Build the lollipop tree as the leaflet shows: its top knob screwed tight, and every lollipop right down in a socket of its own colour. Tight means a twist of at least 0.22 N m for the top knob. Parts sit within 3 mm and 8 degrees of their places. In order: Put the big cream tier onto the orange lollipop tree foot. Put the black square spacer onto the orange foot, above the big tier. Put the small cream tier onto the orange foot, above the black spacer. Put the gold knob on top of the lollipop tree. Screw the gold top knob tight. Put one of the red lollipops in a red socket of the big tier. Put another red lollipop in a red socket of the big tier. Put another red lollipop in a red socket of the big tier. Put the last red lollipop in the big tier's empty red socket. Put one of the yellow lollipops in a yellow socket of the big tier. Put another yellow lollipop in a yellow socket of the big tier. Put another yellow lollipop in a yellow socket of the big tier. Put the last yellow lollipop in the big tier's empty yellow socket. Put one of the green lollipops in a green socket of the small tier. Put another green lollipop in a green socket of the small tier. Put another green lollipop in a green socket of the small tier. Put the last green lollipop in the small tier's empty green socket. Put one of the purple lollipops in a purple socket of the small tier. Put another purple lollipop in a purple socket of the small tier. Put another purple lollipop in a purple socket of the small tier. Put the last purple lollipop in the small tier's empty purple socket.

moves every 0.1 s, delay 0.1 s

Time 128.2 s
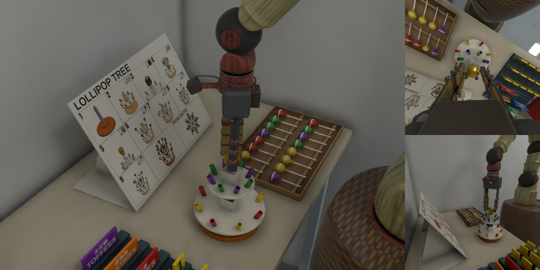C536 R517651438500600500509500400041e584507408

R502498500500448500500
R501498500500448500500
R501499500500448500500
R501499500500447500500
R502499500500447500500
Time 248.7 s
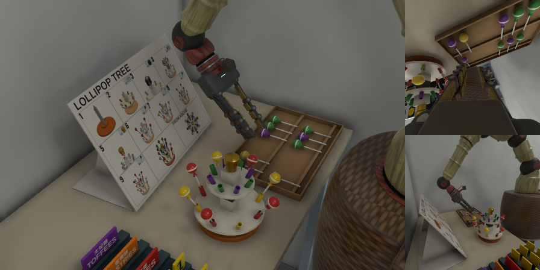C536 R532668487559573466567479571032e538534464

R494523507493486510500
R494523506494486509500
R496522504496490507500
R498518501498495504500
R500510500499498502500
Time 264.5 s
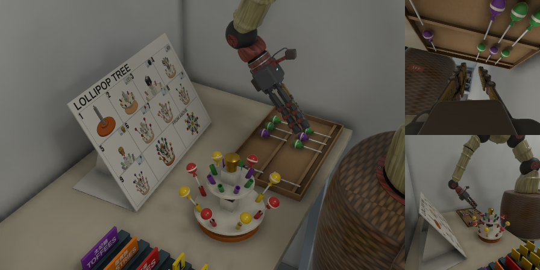C536 R566673501557574465536515592032e556533475

R502519509512513499500
R501518505509509500500
R501515501506505500500
R500509499503502500500
hold
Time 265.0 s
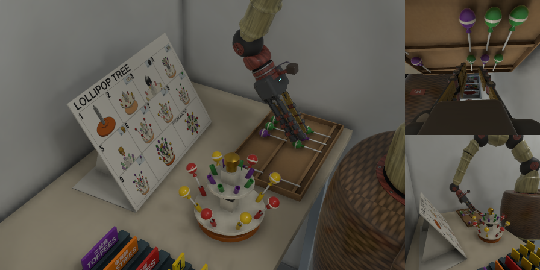C536 R567683504553579468551500586032e557538478

hold
hold
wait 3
R500498498
R500498497
hold
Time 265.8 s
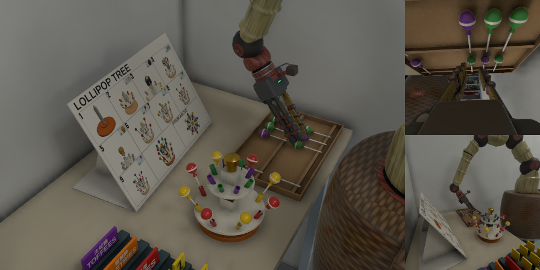C536 R566683504553579468551500586032e557538478

hold
hold
R498505498500500500496
R497511498
R498514498
R500512499
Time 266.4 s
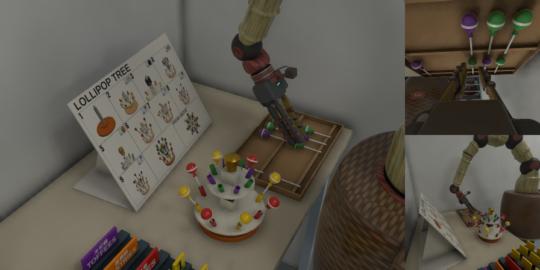C536 R566686504553579468551500586031e556540479

R501507498
hold
hold
hold
hold
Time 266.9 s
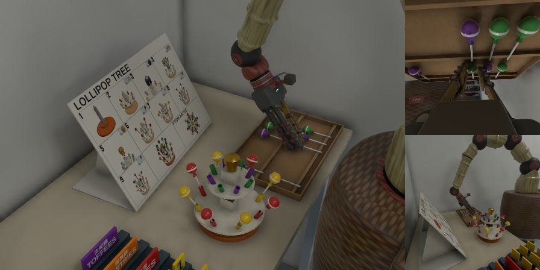C536 R565690503553579468551500586028e555543480

hold
R500499499500501500494
hold
hold
hold
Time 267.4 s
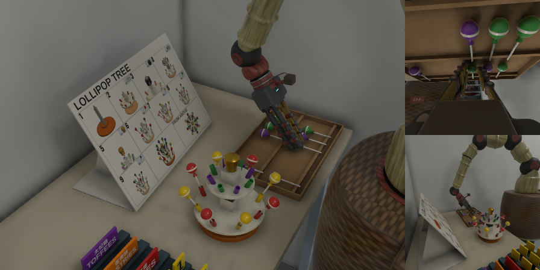C536 R565690503552579468552500585028e556543480

hold
hold
R500498499501500500495
hold
hold
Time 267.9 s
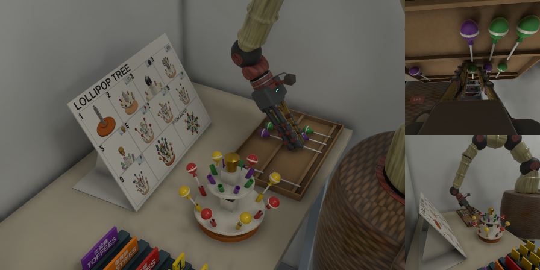C536 R565690504552579468552500585026e556543480

hold
R501490499
R500480498
R498469497503499501500
R494463493507499501500
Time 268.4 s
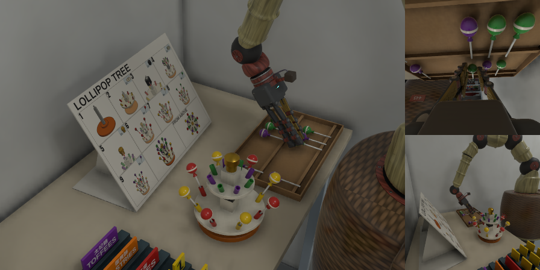C536 R565686504552579469552500585026e556540479

R485459486512500502500
R476458478516501503500
R470460474517501505500
R468463472517501506500
R467467472517503507500
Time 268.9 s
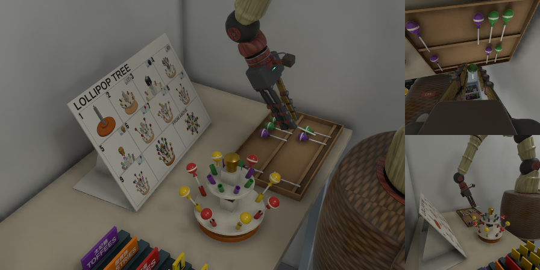C536 R556666496548587489552482584026e557517458

R466470472516504508500
R466472472516504509500
R466474472515505509500
R467477471515506509500
R467478472515506509500
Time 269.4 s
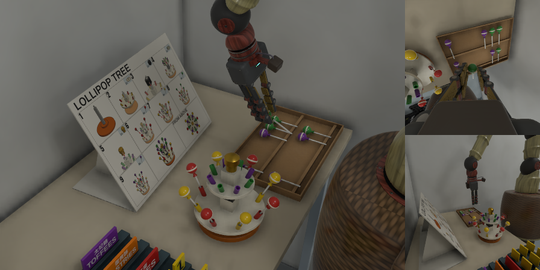C536 R538651480535592515561465572026e562501432

R467480472515506510500
R467481473514507510500
R468484473513508510500
R468485474514509510500
R468487474514509510500
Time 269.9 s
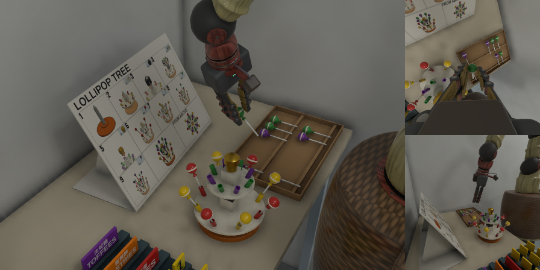C536 R520641465522590538575459552026e566497414

R469489473513509510500
R470492473513510509500
R471495474513510509500
R475503475512510509500
R482510477511510508500
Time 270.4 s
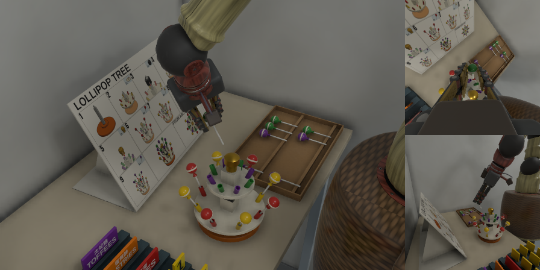C536 R502636451516581557589463528026e560501404

R494514485507506505500
R503514493502502503500
R507509498
hold
R502499500500500500500
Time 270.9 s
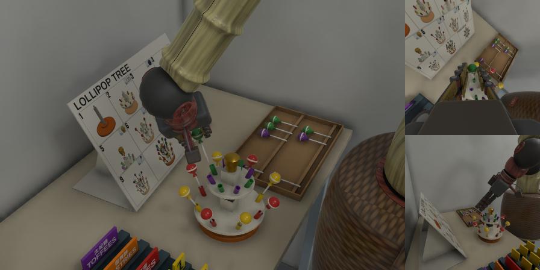C536 R498643444515575564594468515026e553508399

hold
hold
hold
hold
hold
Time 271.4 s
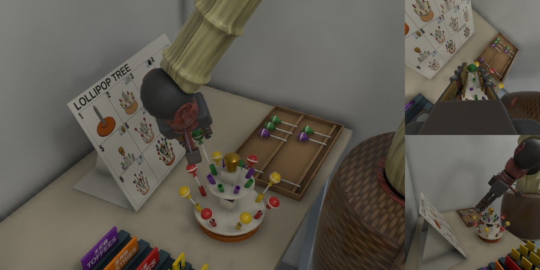C536 R498643444515575564593468515026e553508399

hold
R503500501
R505502501
R506504500
R505505499
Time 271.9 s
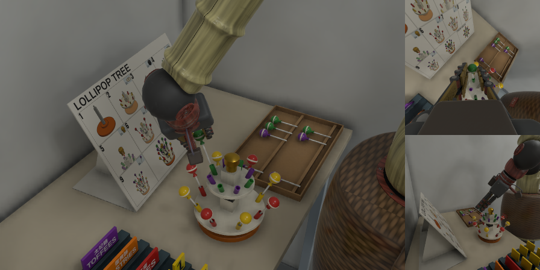C536 R499644444515575564593468515026e553508400

R505506498
R505508498
R505508498
R505507498
hold
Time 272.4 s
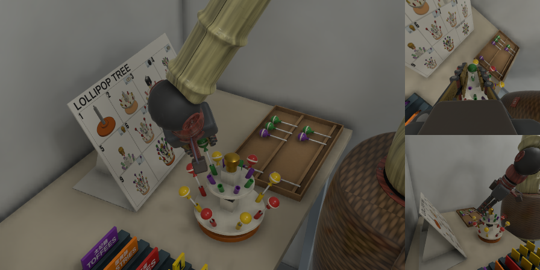C536 R501648443516575564593468515026e551510399

hold
R502499500
hold
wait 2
R502499500500501500514
R502499500500501500506
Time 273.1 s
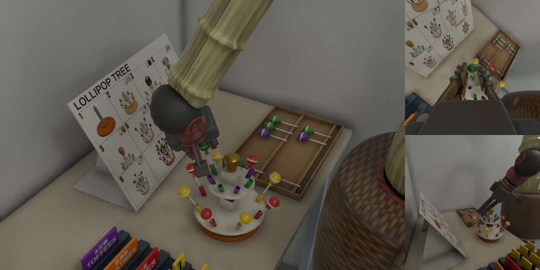C536 R502649443515575564593468515026e551511399

hold
hold
hold
hold
R500494499
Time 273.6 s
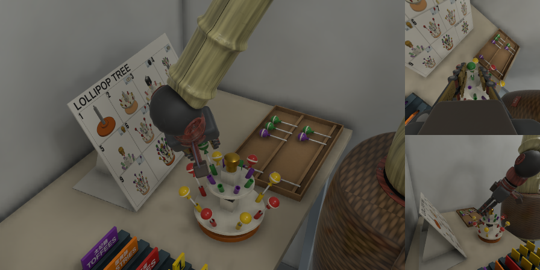C536 R502650443516575564594468514032e551511399

R498487497
R498477499499497499500
R501469504497493496500
R510466515495491493500
R520470528494489491500
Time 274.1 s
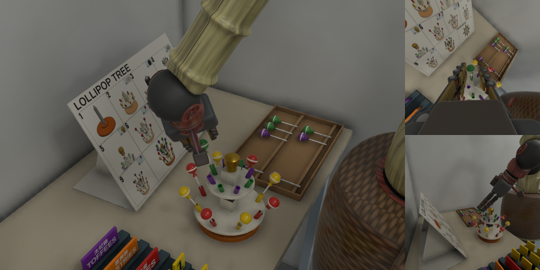C536 R501641443515576563592466520032e556506399

R527479538493488489500
R531488542492489489500
R532496543491490489500
R531501543491491489500
R531506543491492489500
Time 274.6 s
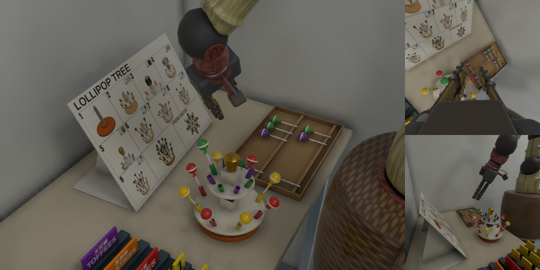C536 R514632462517582555578455543032e569496407

R531510543490492489500
R531514542489493489500
R530516542488495489500
R528519542488496489500
R527521541487496490500
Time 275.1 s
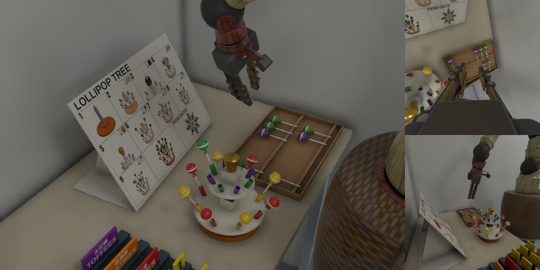C536 R529639484527588539562453563032e567497422

R526524540487497491500
R525525540486497491500
R524527539485498491500
R522528538484499492500
R521529537484500493500
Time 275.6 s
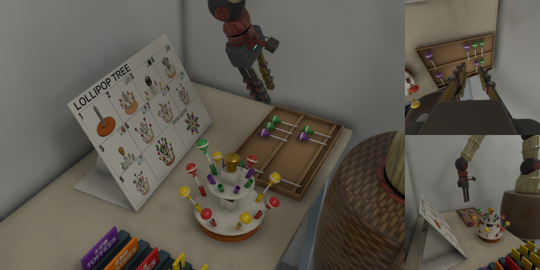C536 R542652506541589517550462578032e558507446

R519530535484500494500
R517531533484500495500
R515531531484500496500
R512531529484501496500
R509532526484501497500
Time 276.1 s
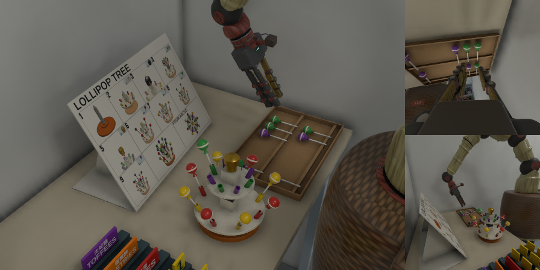C536 R551668525551585488548483586032e554530474

R506530518487501498500
R503525509492500499500
R501515501497500500500
R500505498500500500500
hold
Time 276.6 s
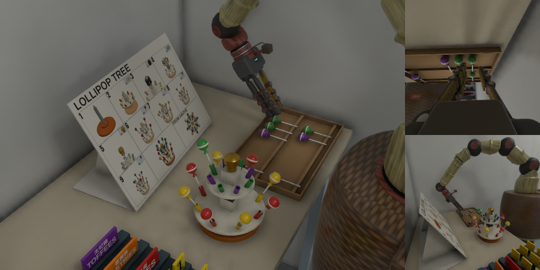C536 R554683534554579470549500587032e553553489

R500499499
hold
R500499499500500500500
R500498499
R501501499500500500496
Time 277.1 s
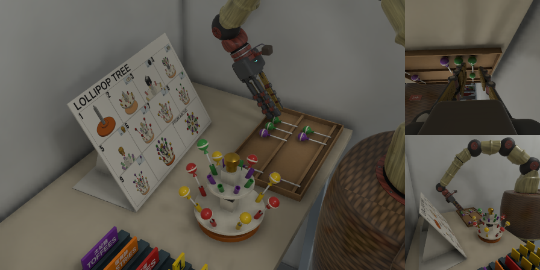C536 R554684534554579470549500587032e553554489

R501507500
R501513501500501500500
R500514500
R500510499
R500503498
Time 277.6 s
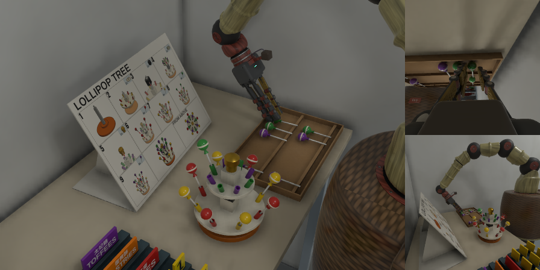C536 R554689534553579469550500587028e553559490

hold
hold
hold
hold
hold
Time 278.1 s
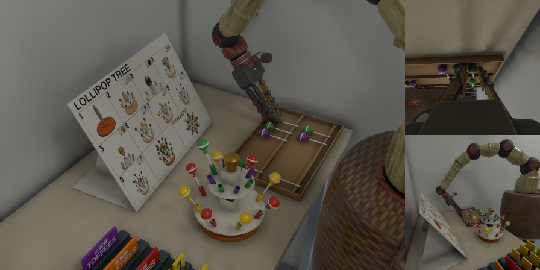C536 R554690534553579469550500587028e552559490

hold
hold
hold
R500494499500500500504
R500489499
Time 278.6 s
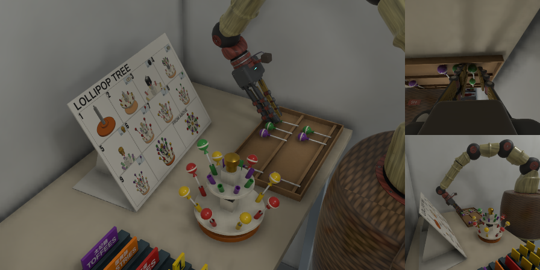C536 R554690534553579469550500587028e552559490

R500482499
R501480498
R501485498
R501495498
hold
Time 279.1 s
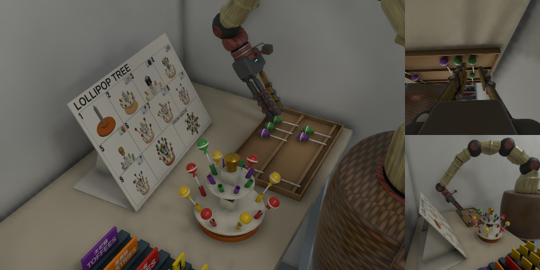C536 R554683534553579469550500587032e553554489

hold
hold
R500498498
hold
hold
R501501498500498500496
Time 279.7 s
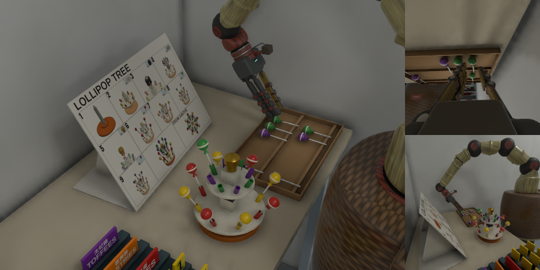C536 R554683534553579469550500587032e553554489

R501503498500497500500
R501507497500497500500
R501511498501497500500
R501512498
R501508499
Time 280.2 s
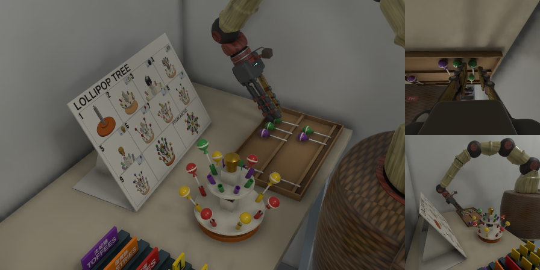C536 R554687534555579471546500589028e552556489

R501503499
hold
hold
hold
R500498499500500500495
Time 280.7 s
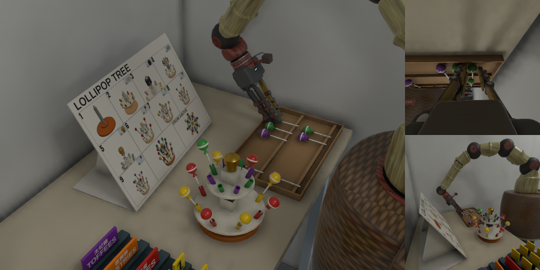C536 R554690534555579472546500589028e552558489

hold
hold
R500498498
R500498498500500500504
hold
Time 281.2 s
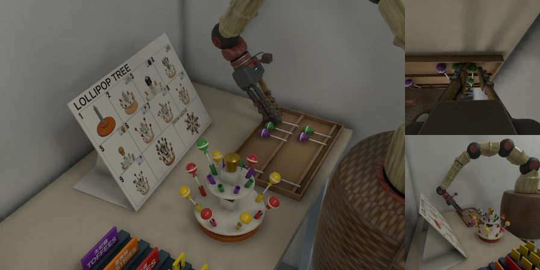C536 R554690534555579472546500589026e552558490

hold
R500498499500500500504
hold
hold
hold
R501490498
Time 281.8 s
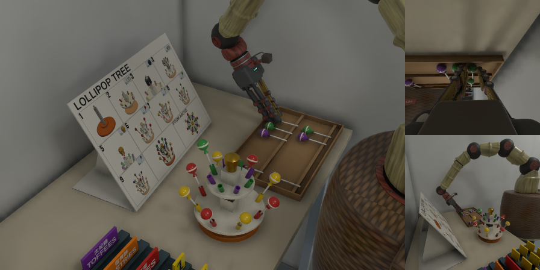C536 R554690534555579472546500589026e552558490

R500481498
R499473497503501500500
R499470494506502499500
R497469487512502499500
R494471479516503499500
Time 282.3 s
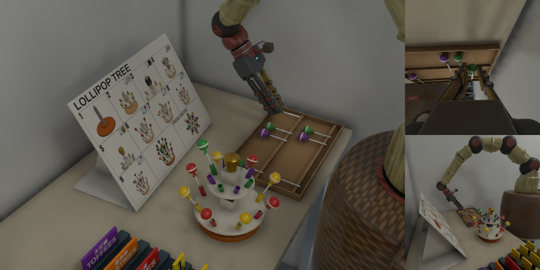C536 R554679533555580476547494588026e553549486

R493472473518504499500
R492473472518505500500
R492475471517506502500
R492476470516506503500
R492477469516506505500
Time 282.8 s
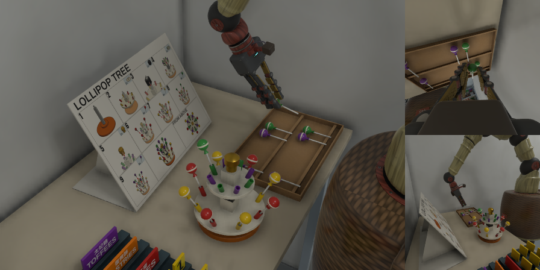C536 R550666519553585500554467577026e553526468

R491478468516507506500
R492478467515508507500
R492479468515509508500
R492480469514509508500
R491481469513509509500
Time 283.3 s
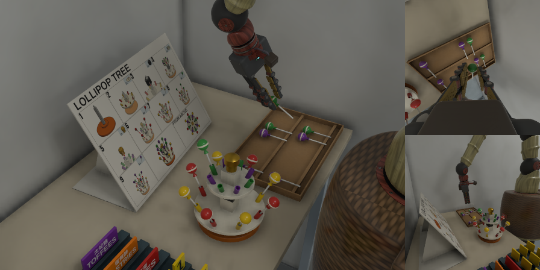C536 R545655502543588520568454557026e558509446

R491482470512510510500
R492483470511511510500
R492484471510511511500
R492485471509511511500
R492486472508512511500
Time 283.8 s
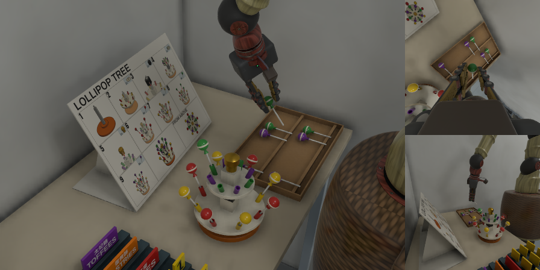C536 R540646486531589533585458533026e567500427

R492486473508513511500
R491487473508513511500
R491488474507513511500
R491490475506514511500
R491491475506515511500
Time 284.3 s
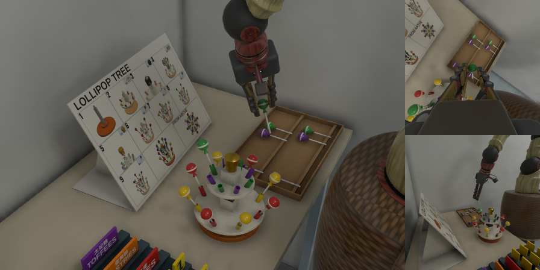C536 R535640471522589541596474506026e576496414

R491492476505515511500
R491493476505514511500
R491495477504515510500
R491498478504515510500
R491503481503515509500
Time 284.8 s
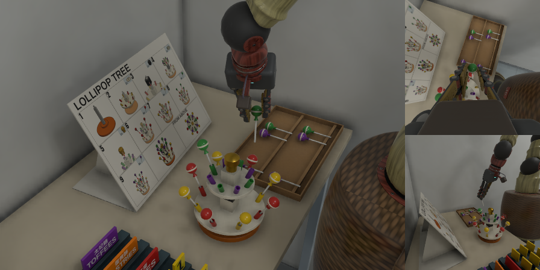C536 R529637458516588545597494477026e582496406

R492507484502514508500
R494511488501509505500
R496512492500503503500
R500509496
R501502499500500501500
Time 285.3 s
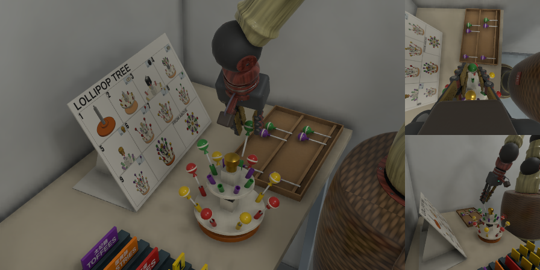C536 R525642452515588545592504461026e579499405

R502498500
hold
hold
hold
R502499501
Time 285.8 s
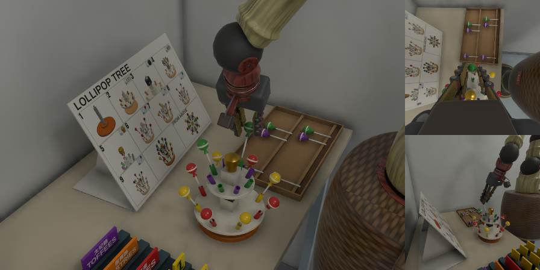C536 R526642451515588545592504461026e579500405

R502499502
hold
R502499500
hold
hold
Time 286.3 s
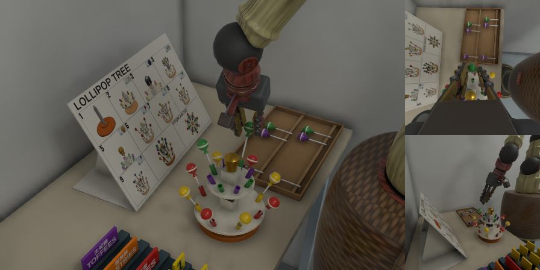C536 R526643452515588545592504461026e579500405

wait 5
R501501499
R500505498
R499508497
R498509496
R499509496
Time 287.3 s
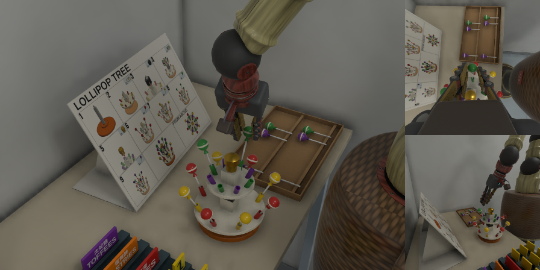C536 R525646451515588545592504461026e577501405

R500509496
hold
R501500499
R501499500
hold
